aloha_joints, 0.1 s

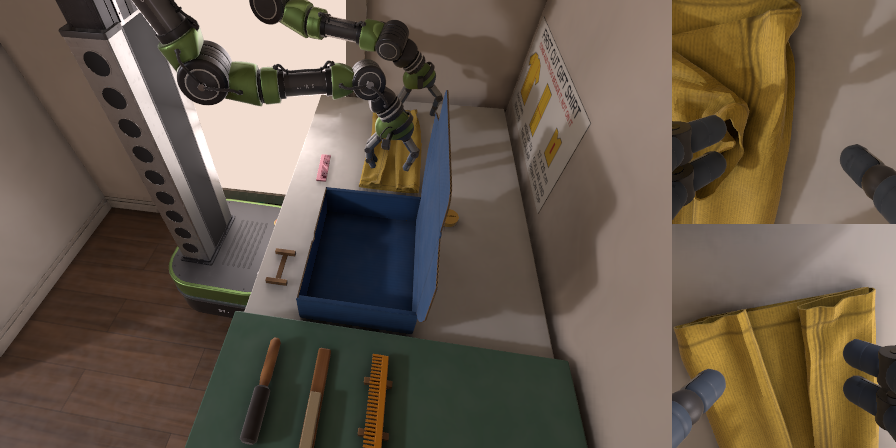R joints -15 14 78 -15 -54 -156, 606 -107 71, 0 0 -100, -100 8 0, 68, tips 0 -43 145, 12 42 146, -12 42 146. L joints -10 18 68 -19 -41 -153, 666 148 62, 13 0 -99, 98 14 13, 66, tips 0 42 146, 12 -41 147, -12 -41 147. Torso joints 740. Base. Camera 625 -883 730, -14 63 -76, 98 19 -2
[-0.170, 0.318, 1.183, -0.328, -0.718, -2.670, 0.52, 0.000, 0.042, 0.146, 0.012, -0.041, 0.147, -0.012, -0.041, 0.147, -0.256, 0.237, 1.354, -0.263, -0.937, -2.723, 0.54, 0.000, -0.043, 0.145, 0.012, 0.042, 0.146, -0.012, 0.042, 0.146, 0.740, 0.000, 0.000, 0.000]

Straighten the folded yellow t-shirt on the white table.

[-0.143, 0.283, 1.281, -0.263, -0.814, -2.753, 0.55, 0.000, 0.043, 0.146, 0.012, -0.043, 0.147, -0.012, -0.043, 0.147, -0.256, 0.237, 1.355, -0.264, -0.937, -2.722, 0.54, 0.000, -0.043, 0.145, 0.012, 0.042, 0.146, -0.012, 0.042, 0.146, 0.740, 0.000, 0.000, 0.000]
